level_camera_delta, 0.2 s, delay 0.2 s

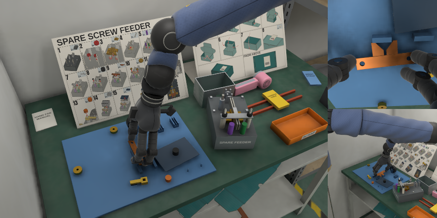R -81 696 563, -27 95 -13, 32 -4 -95, 77, tips 0 -52 176, 15 53 177, -15 41 177. Base. Camera 734, 0 69 73, 100 0 0

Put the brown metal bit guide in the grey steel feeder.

R499483499500500500481t500511499i500485500m500499500 B500500500
